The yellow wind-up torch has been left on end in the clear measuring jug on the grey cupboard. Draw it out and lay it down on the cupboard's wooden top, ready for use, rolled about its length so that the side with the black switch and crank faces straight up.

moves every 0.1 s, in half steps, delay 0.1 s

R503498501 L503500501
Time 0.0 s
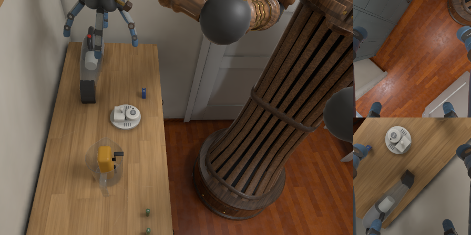C553 R452642432490597479401489494195t500390679i609500679m500609679r391500679e535578376 L660663264471596498502503600195t500610679i610500679m500390679r390500679e596589325

Ri503500499r497500499
Ri513500494r487500494
Ri523500489r477500489 L501498502
R502498503i526500486r474500486
Ri521500486r479500486
Ri513500490r487500490
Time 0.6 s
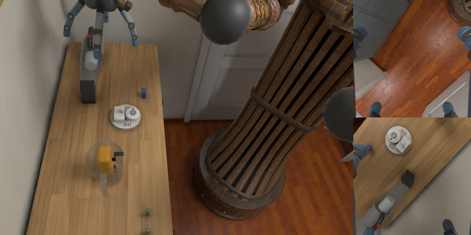C553 R452642432490597479401489494195t500390679i632500669m500609679r368500669e535578376 L660663264471596498502503600195t500610679i610500679m500390679r390500679e596589325

Ri505500496r495500496
R503498501i505500496r495500496
Ri504500496r496500496
Re497514495
Ri503500497r497500497e492532491
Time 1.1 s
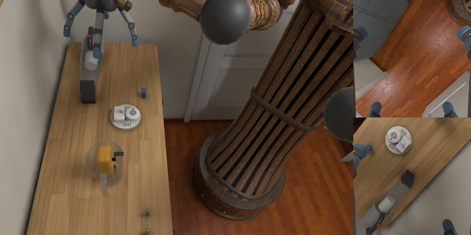C553 R452642432490597479401489494195t500390679i644500660m500609679r356500660e535578376 L660663264471596498502503600195t500610679i610500679m500390679r390500679e596589325

Ri505500496r497500497e489540491
Re487542492
R503500501t500503500i502500498m500498500e490538492
R507504488501494504500t500508500m500493500e513514487
R513510472502486511500t500512500m500488500e535502476
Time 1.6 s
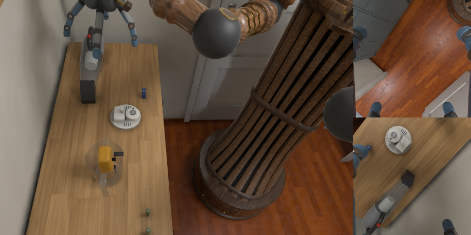C553 R452642431490597480401488494195t500393679i646500657m500608679r358500661e532586374 L660663264471596498502503600195t500610679i610500679m500390679r390500679e596589325

R521514452504476517500t500510500m500489500
R526520439509470520500t500507500m500489500
R529522432511468524500t500505500m500489500
R529522429511466524500t500505500m500489500e586552449
R529522429513466523500t500506500m500489500e587572451
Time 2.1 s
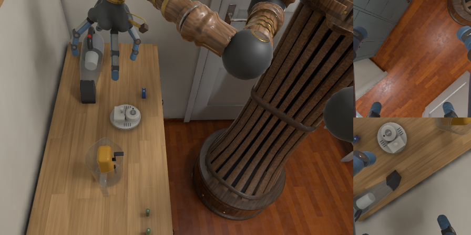C553 R457648416477596482410472467162t500407679i646500658m500589679r358500661e549591363 L660663264471596498502503600195t500610679i610500679m500390679r390500679e596589325

R531522428516464523500t500507500m500489500e593574456 L502498503
R533524424516464523500t500508500m500489500
R533524424516466523500t500508500m500489500
R532524425518466524500t500508500m500489500
R532524425520466523500t500508500m500488500
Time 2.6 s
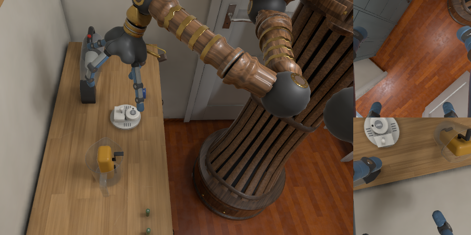C553 R465655395461591486435462435134t500419679i646500658m500572679r358500661e576608352 L660663264471596498502503600195t500610679i610500679m500390679r390500679e596589325

R529526425521466524500t500508500m500488500e603564495 Le499506498
R527528426523466523500t500508500m500488500e600566502
R526530427525466522500t500509500m500487500
R522532429525466522500t500511500m500488500
R518536430527468523500t500512500m500494500
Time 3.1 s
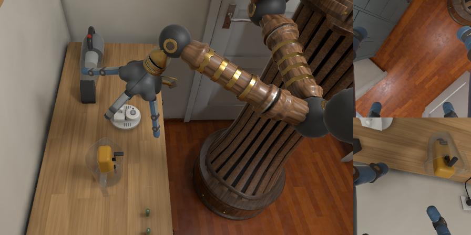C553 R472662373446583490469469410102t500433679i646500658m500554679r358500661e605628351 L660663264471596498502503600195t500610679i610500679m500390679r390500679e596590325

R514538432530468523500t500512500m500496500
R508538437529470521500t500513500
R504538442528474520500t500504499m500492498
R501534456523478516500t500502500m500499500
R500524471517484510500t500502500m500499500
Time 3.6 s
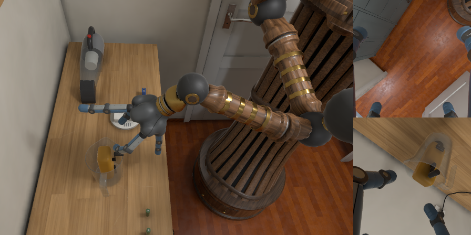C553 R475672356433574495498492400078t500449679i646500658m500547679r358500661e621652359 L660663264471596498502503600195t500610679i610500679m500390679r390500679e596590325

R498512487509492506500t500511497i496500503m500489496r498500498
Rt500503500i500500499m500502500r496500496
Rt500500501i501500499m500504501r497500497
Ri503500498r497500497
hold
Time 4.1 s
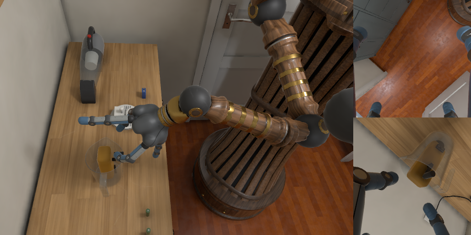C553 R475675352429571496506500400073t500453679i645500658m500546678r360500663e623659362 L660663264471596498502503600195t500610679i610500679m500390679r390500679e596590325

Rr494500494
Rr493500494
R499498506
R500498507r495500496
R499498506500498500500r497500497
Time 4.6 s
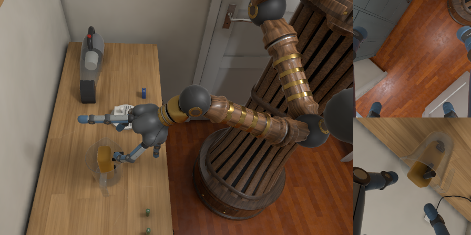C553 R474675352429571496506500400075t500452679i646500657m500547679r356500659e623659362 L660663264471596498502503600195t500610679i610500679m500390679r390500679e596590325

R499500503r499500499
R499500503500500500500
R497502502
R486512497
R474524494500498500500
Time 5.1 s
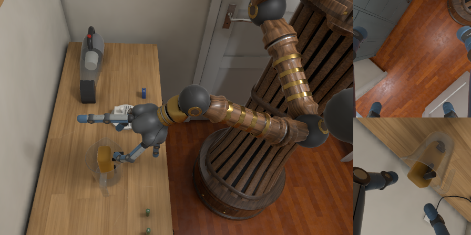C553 R474675352429571496506500400075t500452679i646500657m500547679r354500658e622659362 L660663264471596498502503600195t500610679i610500679m500390679r390500679e596590325

R464536490500494500500e464522500
R463542489500494500500e461526503
R468542492
R476538497497498499500t500505500m500496500
R483530500t500506500m500495500
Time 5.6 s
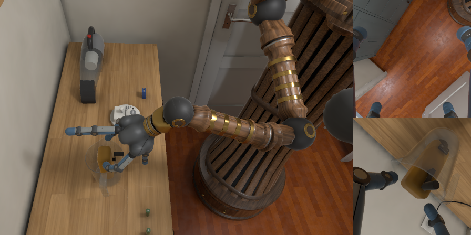C553 R465686348430571494509501400074t500453679i646500657m500547679r354500658e615664362 L660663264471596498502503600195t500610679i610500679m500390679r390500679e596590325

R488522501t500506500m500495500
R495514503t500506500m500495500
R498506504t500506500m500495500
Rt500506500m500495500
Rt500502499m500498499
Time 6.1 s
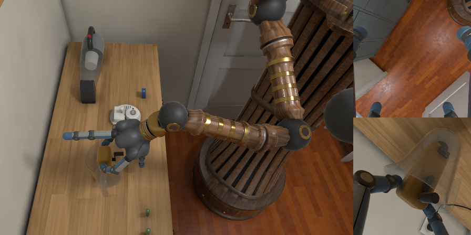C553 R463691348430571493510500400058t500462680i646500657m500540679r354500658e613666363 L660663264471596498502503600195t500610679i610500679m500390679r390500679e596590325

Rt500512495i497500502m500483493r503500503
Rt500521489i494500505m500469484r507500506
R499496503t500527486i492500506m500462479r507500506
R499486503501498502500i492500506r508500506
R499468503i492500506r508500506
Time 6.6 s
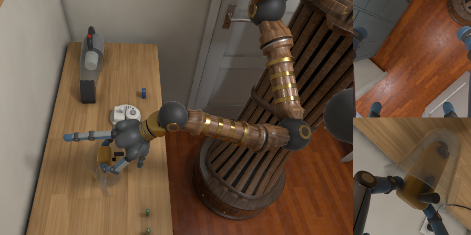C553 R462691348430571493510500401053t500465678i639500663m501538678r360500663e613666363 L660663264471596498502503600195t500610679i610500679m500390679r390500679e596590325

R499444503i492500505r508500506
R501420502i492500505r508500505
R502402503i492500505m498462480r508500505
R501394504i492500505r506500504
R499392503i491500505r507500504e477438477
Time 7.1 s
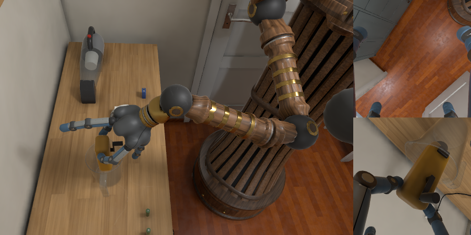C553 R463674348430571493511500401053t500465678i628500670m501538678r372500671e611656359 L660663264471596498502503600195t500610679i610500679m500390679r390500679e596590325

R499398503i491500504r504500502e475444481
R499414503i493500503
R501436504r502500501
R501468504
R499490503i499500501r503500501
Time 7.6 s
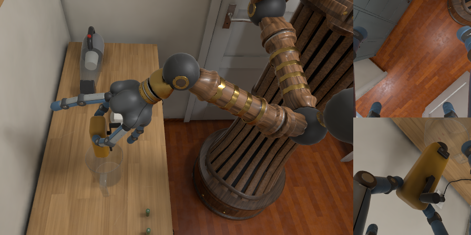C553 R463649348430571493511501401053t500465678i617500676m500538678r378500675e608641354 L660663264471596498502503600195t500610679i610500679m500390679r390500679e596590325

hold
R499498503r502500501
R500498507502498499500m500463480r504500501
R501498516511488498500
R505498528521478495500
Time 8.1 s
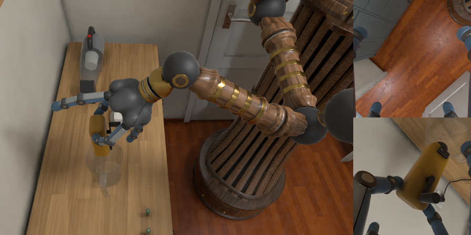C553 R463648348430571493513502401053t500465678i616500677m500538678r384500677e607640353 L660663264471596498502503600195t500610679i610500679m500390679r390500679e596590325

R506496542533464492500
R508496550542454491500
R507498556545448489500
R508500558547442487500
R507506556547438487500e459496496
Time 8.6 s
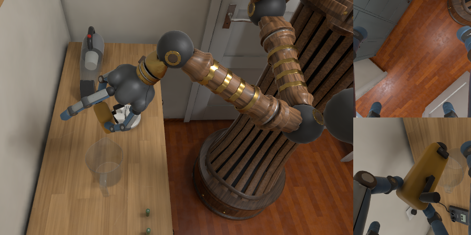C553 R465648359438578493547530417053t500465678i616500677m500538678r385500677e602637352 L660663264471596498502503600195t500610679i610500679m500390679r390500679e596590325

R507516553545438489500
R506524552544436487500
R505528547542432486500
R505534543539432486500
R504540538537432487500
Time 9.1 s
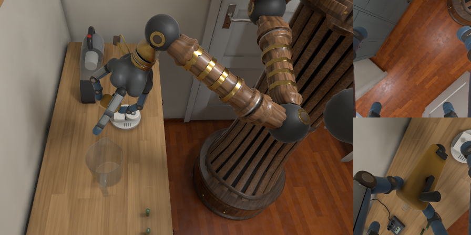C553 R467655374453588494588546487053t500465678i616500677m499538678r385500677e592637352 L660663264471596498502503600195t500610679i610500679m500390679r390500679e596590325

R502544532534430486500e457526508
R502546528533428485500
R501550519532428486500
R499550513527426486500e473502504
R497550507523424484500e476486500
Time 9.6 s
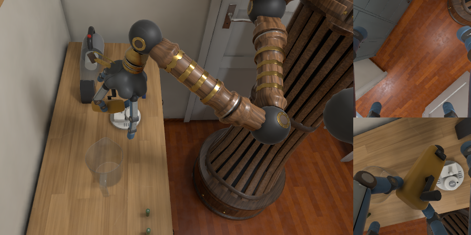C553 R468669380469595497576527559053t500465678i616500677m499538678r385500677e582643354 L660663264471596498502503600195t500610679i610500679m500390679r390500679e596590325

R498548504522426485500e478490500
R499546503520428487500e484482498
R499544503515430487500e481490501
R504542502511434488500
R512542504509442489500e489502502
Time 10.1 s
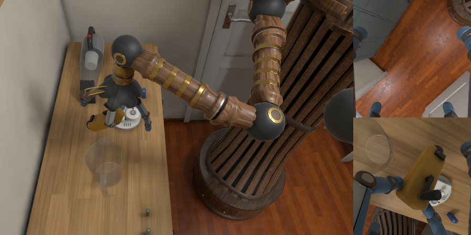C553 R468683381485599498519505598053t500465678i616500677m499538678r385500677e576639354 L660663264471596498502503600195t500610679i610500679m500390679r390500679e596589325

R527542504507458493500m502463480e512490497
R542540505503474498500e534506496
R555534506501488504500
R561528507499498513500
R561526507498502516500
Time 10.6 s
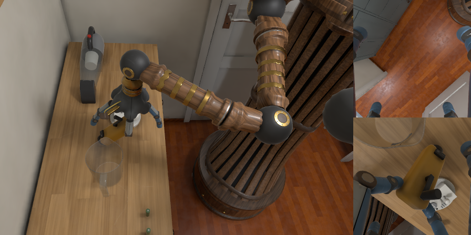C553 R478695381488599498490500599053t500465678i616500677m500538678r385500677e583642353 L660663264471596498502503600195t500610679i610500679m500390679r390500679e596590325

R558528507498502516500
R553536507500500514500
R549540508500500517500
R543544507500500517500
R541548506498500518500
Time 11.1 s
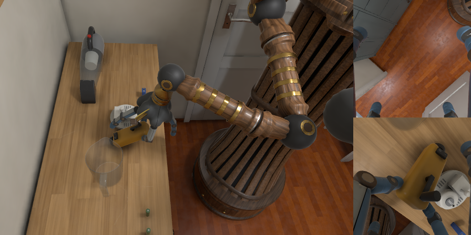C553 R493705383472596497490500600053t500465678i616500677m500538678r385500677e609655357 L660663264471596498502503600195t500610679i610500679m500390679r390500679e596590325

R533552506498500518500
R525554505498500518500
R517552503500500517500
R509546503498500516500
R505534504499500513500
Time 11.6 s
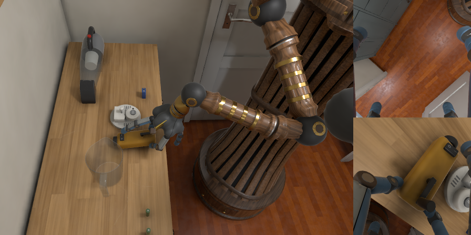C553 R499719383455589496491500600053t500465678i616500677m501538678r385500677e631670371 L660663264471596498502503600195t500610679i610500679m500390679r390500679e596590325

R502524503498500508500
R502512503
Rm499462480
hold
hold
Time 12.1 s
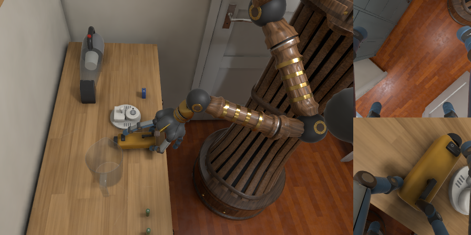C553 R500723383450586495491501600053t500465678i616500677m501538678r385500677e638676377 L660663264471596498502503600195t500610679i610500679m500390679r390500679e596590325

R499502503500500500500t500518491m499472487
R499500503t500505498m500491497
Rt500499500m500501500
Rt500499500
Rt500499500m500502500
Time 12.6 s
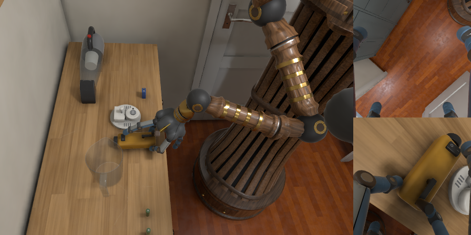C553 R500723384449586495491501600057t500463679i616500677m501539678r385500677e638676377 L660663264471596498502503600195t500610679i610500679m500390679r390500679e596590325

R501496502t500498500m500502500
R506488501t500493500i509500496m500506500r491500496
R512480504t500496500i515500492m499503500r486500493
R522462504t500492500i517500490m499507500r480500489
R531442506t500489500i516500490m499511500r481500488
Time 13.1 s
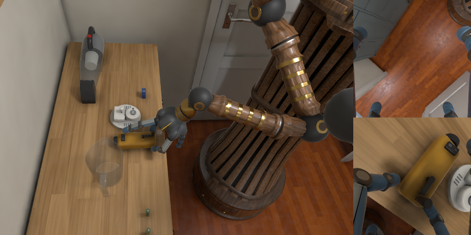C553 R502720384450586495491501600068t500457679i627500672m501544679r375500672e639675377 L660663264471596498502503600195t500610679i610500679m500390679r390500679e596590325

R542426508t500485500i514500489m499515500r486500490
R549418508t500483500i510500492m500517500r491500493
R546416507t500483500i507500494m500518500r495500495
R543420507t500483500m500518500r497500497
R534438508502500499500t500485500m500516500r499500499
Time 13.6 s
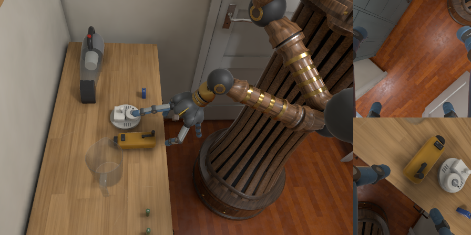C553 R514699385450586494491501600115t500433679i644500659m500567679r356500660e648664377 L660663264471596498502503600195t500610679i610500679m500390679r390500679e596590325

R525458505i501500499m500509500r495500496
R511478502
R502492503r497500497
Rm500501500
hold
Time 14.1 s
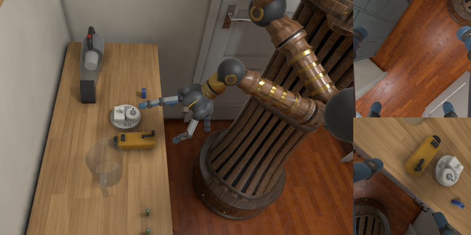C553 R518691385450586495490500600139t500421679i646500658m500579679r354500657e653658376 L660663264471596498502503600195t500610679i610500679m500390679r390500679e596590325

hold
hold
hold
hold
hold
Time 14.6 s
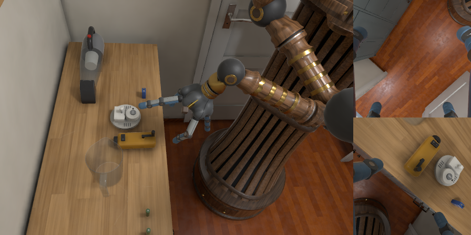C553 R518691385450586495491500600139t500420679i646500658m500579679r354500657e653658376 L660663264471596498502503600195t500610679i610500679m500390679r390500679e596590325

hold
hold
hold
hold
hold
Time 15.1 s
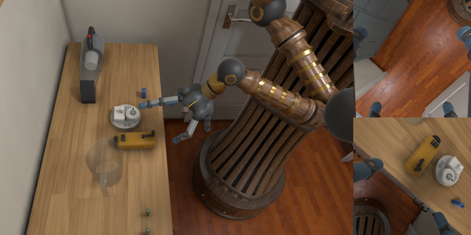C553 R518691385450586495491500600139t500420679i646500658m500579679r354500657e653658376 L660663264471596498502503600195t500610679i610500679m500390679r390500679e596590325

hold
hold
hold
hold
hold
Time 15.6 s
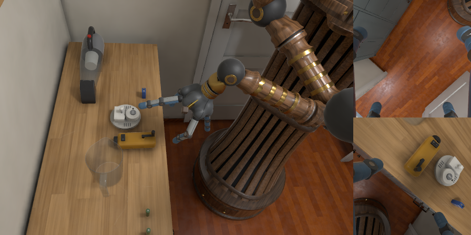C553 R518691385450586495491500600139t500420679i646500658m500579679r354500657e653658376 L660663264471596498502503600195t500610679i610500679m500390679r390500679e596590325

done
